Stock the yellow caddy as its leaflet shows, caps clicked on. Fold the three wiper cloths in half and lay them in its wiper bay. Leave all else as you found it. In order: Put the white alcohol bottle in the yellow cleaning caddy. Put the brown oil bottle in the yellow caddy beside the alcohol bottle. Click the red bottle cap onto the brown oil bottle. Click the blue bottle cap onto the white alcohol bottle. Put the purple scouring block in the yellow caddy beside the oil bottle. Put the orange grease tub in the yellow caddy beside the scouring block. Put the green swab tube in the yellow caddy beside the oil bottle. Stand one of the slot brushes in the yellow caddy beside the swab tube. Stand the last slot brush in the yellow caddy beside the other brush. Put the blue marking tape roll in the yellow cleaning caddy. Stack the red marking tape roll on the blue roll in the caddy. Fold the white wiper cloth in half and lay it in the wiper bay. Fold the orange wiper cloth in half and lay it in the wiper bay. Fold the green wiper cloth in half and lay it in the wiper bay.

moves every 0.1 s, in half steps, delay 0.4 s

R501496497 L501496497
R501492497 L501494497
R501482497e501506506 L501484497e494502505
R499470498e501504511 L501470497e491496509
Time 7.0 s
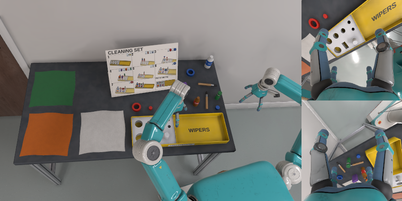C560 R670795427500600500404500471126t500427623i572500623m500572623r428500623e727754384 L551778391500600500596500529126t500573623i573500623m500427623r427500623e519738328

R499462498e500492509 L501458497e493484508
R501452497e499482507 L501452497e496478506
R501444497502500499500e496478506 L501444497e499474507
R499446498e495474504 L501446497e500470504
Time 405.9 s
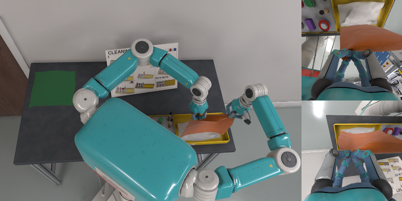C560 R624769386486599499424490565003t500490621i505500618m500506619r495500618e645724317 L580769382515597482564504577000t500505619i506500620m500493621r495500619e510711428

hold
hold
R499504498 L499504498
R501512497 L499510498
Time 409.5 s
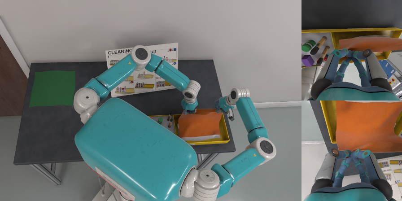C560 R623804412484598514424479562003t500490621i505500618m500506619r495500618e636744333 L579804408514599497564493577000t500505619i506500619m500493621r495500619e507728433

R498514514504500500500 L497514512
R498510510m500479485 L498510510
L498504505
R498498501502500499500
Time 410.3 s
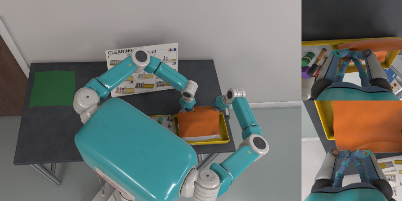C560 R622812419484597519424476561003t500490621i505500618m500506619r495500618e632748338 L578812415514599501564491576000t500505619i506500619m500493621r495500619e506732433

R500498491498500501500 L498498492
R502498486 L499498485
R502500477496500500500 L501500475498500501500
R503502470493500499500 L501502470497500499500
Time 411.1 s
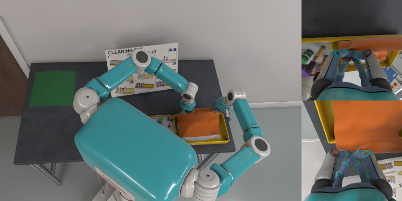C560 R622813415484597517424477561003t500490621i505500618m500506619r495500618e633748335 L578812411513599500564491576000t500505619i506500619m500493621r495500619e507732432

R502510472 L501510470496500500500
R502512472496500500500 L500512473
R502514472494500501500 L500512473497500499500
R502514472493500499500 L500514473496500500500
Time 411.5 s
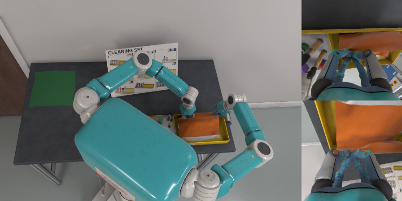C560 R623814409485598512424480562003t500490621i505500618m500506619r495500618e635749332 L579814405514599497564493577000t500505619i506500619m500493621r495500619e509734431

R500514473495500498500 L500516473496500500500
R501514475496500500500 L500516473497500499500
R502516477496500500500 L499516476497500499500
R502518477495500498500 L500518478
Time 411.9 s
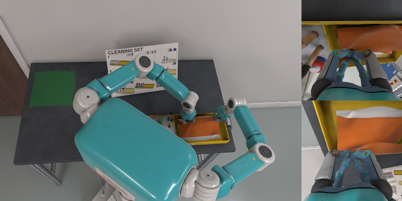C560 R624818403485598508424483563003t500490621i505500618m500506619r495500618e637750328 L579817399514599495564495577000t500505619i506500619m500493621r495500619e511736429

R502518477495500498500 L500518478
R502518477494500501500 L500518478
R501520479494500501500 L500520478498500501500
R500522482495500498500 L499522480
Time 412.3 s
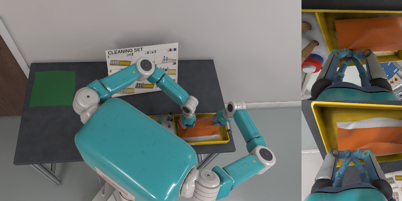C560 R624822397485599504424486564003t500490621i505500618m500506619r495500618e638751326 L579821393515599492564497577000t500505619i506500619m500493621r495500619e512740427

R501524484 L498524483497500499500
R502524486 L499524485497500499500
R501518488 L499518489
R500512491 L498512492
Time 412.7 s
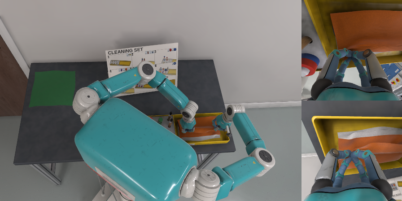C560 R624827393485599500424489564003t500490621i505500618m500506619r495500618e638753324 L580826389514599491564498577000t500505619i506500619m500493621r495500619e514743424

L498506496
R499500498 L499500498
hold
hold
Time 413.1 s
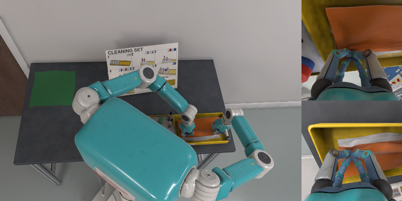C560 R625832390486599499424490564003t500490621i505500618m500506619r495500618e637756323 L580832386514598490564499577000t500505619i506500619m500493621r495500619e515747421

Ri482500487m500480485r520500486 Lm500525480
Rt500515491i483500489m500481487r518500488 Lt500491494i483500489m500519486r516500489
Rt500514491i484500489m500482488 Lt500503501i498500499m500503497r501500499
Rt500510494i490500494m500488492r512500493 Lt500510503i509500503m500492501r490500503
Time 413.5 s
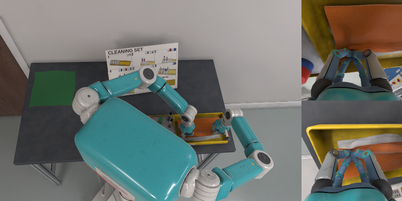C560 R625833390486599499424490564003t500490621i505500618m500506619r495500618e637756322 L580832386514598490564498577000t500505619i506500619m500493621r495500619e515748421

Rt500501499i502500501m500500499r499500500 Lt500510504i511500504m500491502r488500504
Rt500494502i511500505m500509504r490500504 Lt500507503i511500503m500492501
Rt500494502i513500505m500509503r488500504 Li507500502m500496501r495500501
Rt500494502i511500504m500507503r489500504 Li505500501
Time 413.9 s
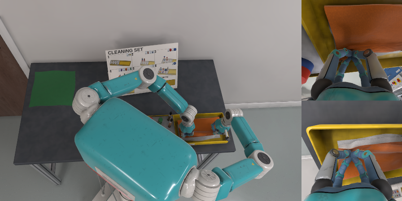C560 R625833390486599499424490564004t500490621i505500618m500507619r495500619e637756322 L580832386514598490564498577004t500508620i508500620m500490622r494500620e515748421

Rt500495500i508500501m500507501r492500501 Lt500504500i506500501m500497500r496500500
R499496498t500496500 Li506500500
Rt500497500i503500500m500504500r497500500 L499496498t500504500i503500500m500497500
R499494498t500496500i504500500m500505500r496500500 L499494498t500504500i502500499m500496500r496500500
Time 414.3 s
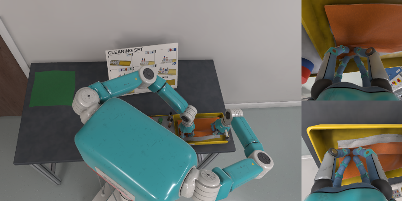C560 R625832390486599499424490564017t500484623i514500623m500514622r486500622e637756322 L580832386514598490564499577020t500516623i518500623m500483623r483500623e515748421

Rt500496500i504500500m500505500r496500500 Lt500504500m500496500r496500500
R500494500t500496500i504500500r496500500 L499494498t500504500i502500500m500496500r496500500
R499492498t500496500i504500500m500504500r496500500 L499492498t500503500i503500500m500496500r496500500
R497490499 L500490500t500502500
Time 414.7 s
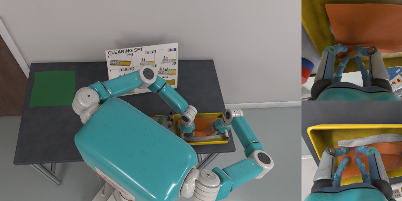C560 R625832390486599499424490564026t500480623i520500623m500520623r480500623e637756322 L580832386514598490564499577027t500520623i523500624m500480623r480500623e515748421

R497488499e503488501 L498488501t500502500m500498500
R499476498 L497478499
R499462498t500499500i502500500m500501500r499500500 L497464499t500502500i501500500m500498500r498500500
R497446504m500501500 L496446502t500501500i501500500
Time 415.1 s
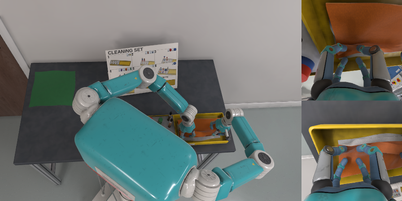C560 R625831390486599499424490564036t500475623i525500623m500525623r475500623e638756322 L580831386514598490564499577036t500525623i525500623m500475623r475500623e515747421

R495436509t500496500i504500500m500504500r496500500 L495434509t500504500i504500500m500496500r496500500
R493438512 L494440514502500499500
R491446518t500496500i504500500m500504500r495500500 L492448515504500500500t500503500i504500500m500496500r496500500
R490450520t500496500i505500500m500505500r495500500 L491450518507500501500t500504500i505500500m500495500r495500500
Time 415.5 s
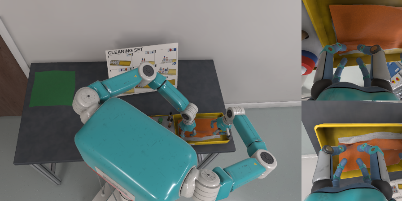C560 R625825390486599499424490564039t500474623i526500623m500526623r474500623e639752322 L580825386514598490564499577040t500527623i526500623m500474623r474500623e514744422

R489450523t500496500m500505500r496500500 L489448523507500501500
R488446526t500495500i506500500m500506500r494500500 L488446526507500501500t500506500i506500500m500494500r494500500
R487446524t500496500i504500500r496500500 L487446524507500501500t500503500i504500500m500497500r497500500
R487446524t500494500i506500500m500506500r494500500 L487448524507500501500t500506500i506500500m500494500r494500500e488456512
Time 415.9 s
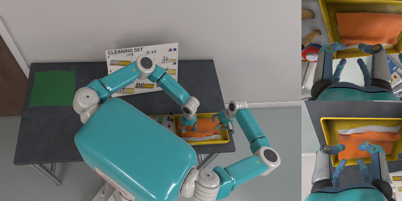C560 R623813394486599499424490564047t500469623i530500623m500530623r470500623e640747323 L579813390515599492564496577048t500530623i530500623m500470623r470500623e513736427

R489448523t500496500i504500500m500504500 L489448523507500501500t500503500i504500500m500496500r496500500
R490458520t500495500i505500500m500505500r495500500 L492458520t500505500i505500500m500495500r495500500
R492470515 L494470514503500501500r496500500
R496482506 L496482506
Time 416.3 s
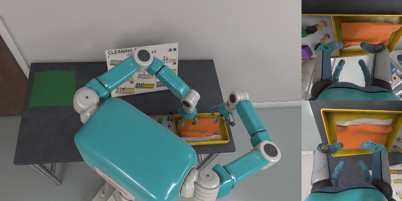C560 R621802399486599499424490564059t500464623i536500623m500536623r464500623e639742328 L576802395514599498564493577058t500536623i536500623m500464623r464500623e510727430

hold
Lm500499500
hold
hold
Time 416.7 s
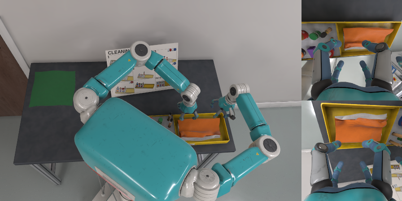C560 R619794404486599499424490564069t500459623i541500623m500541623r459500623e637738333 L575794400514599501564491576068t500541623i541500623m500460623r459500623e507720432

hold
hold
R499498498
L497498499
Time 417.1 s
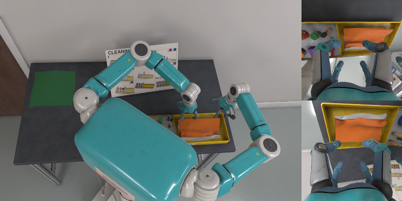C560 R619794403486599499424490564070t500458623i541500623m500541623r459500623e637738333 L575794399514599501564491576069t500541623i541500623m500459623r458500623e507719432

hold
hold
hold
R501498497 L501496497 B497501500
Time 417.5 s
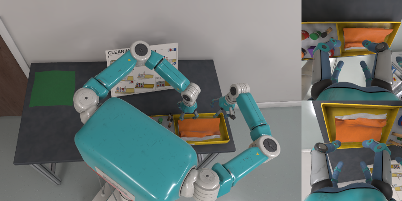C560 R619794403486599499424490564070t500458623i541500623m500541623r459500623e637738333 L575794399513599501564491576069t500541623i541500623m500459623r458500623e507719432

B489501500
B477501501
L496494491502500499500 B465500508
B455499513
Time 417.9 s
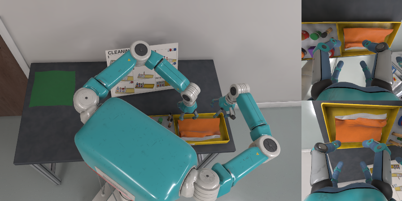C560 R619794403486599499424490564070t500458623i541500623m500541623r459500623e637738333 L574794400513599501564491576069t500541623i541500623m500459623r458500623e507719432

B447498513
B442497513
B438497511
B435497509
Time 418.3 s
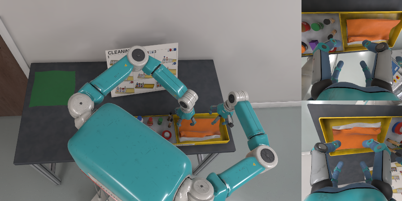C560 R614794391485599499426490566070t500458623i541500623m500541623r459500623e632738322 L569794388514599501565490575069t500541623i541500623m500459623r458500623e504719425

B436497507
L499498498 B440497506
B446497504
B454498502
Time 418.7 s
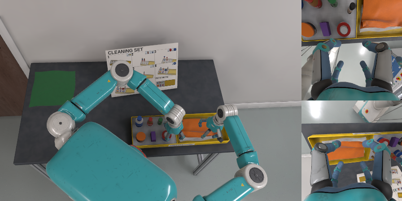C560 R598794371486599499425490565070t500458623i541500623m500541623r459500623e617738303 L553794368514599501564490576069t500541623i541500623m500459623r458500623e488719404

B464498500
B475498500
B487498499
B496498501
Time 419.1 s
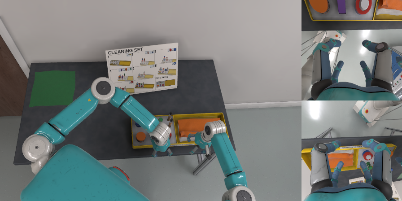C560 R583794352486599499424490564070t500458623i541500623m500541623r459500623e602738283 L538794348514599501564490577069t500541623i541500623m500459623r458500623e472719383

B499498508
B500498518
B501499527
L496496497 B501500536
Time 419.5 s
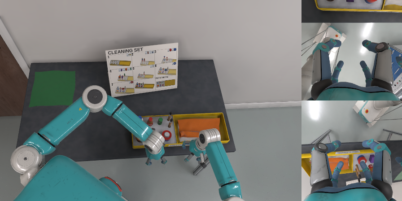C560 R577794344486599499424490564070t500458623i541500623m500541623r459500623e596738274 L532794340514599501563490577069t500541623i541500623m500459623r458500623e465719373

R499498503 B501501544
B500502551
L498498501 B500504558
B501506564
